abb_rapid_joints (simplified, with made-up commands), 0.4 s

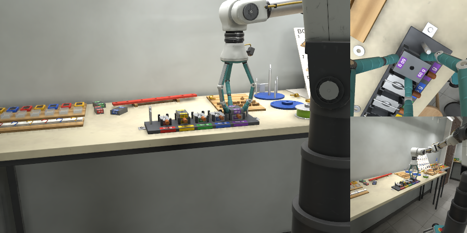R joints 35 70 -59 130 64 -84 -83, 400 -315 44, -1 1 -100, -76 65 2, 44, tips 0 -26 200, 26 15 203, -25 14 203. Torso joints 419. Base. Camera -183 697 342, 61 -75 -27, -78 -63 -3
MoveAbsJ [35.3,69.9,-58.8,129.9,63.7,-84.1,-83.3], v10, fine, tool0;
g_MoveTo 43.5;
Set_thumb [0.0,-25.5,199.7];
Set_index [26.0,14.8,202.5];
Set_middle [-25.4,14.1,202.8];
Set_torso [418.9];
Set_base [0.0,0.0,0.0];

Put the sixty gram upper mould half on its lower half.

g_MoveTo 56.1;
Set_thumb [0.0,-32.7,199.8];
Set_index [32.6,18.4,201.7];
Set_middle [-32.1,18.0,201.9];
Set_base [-0.1,-0.1,0.0];
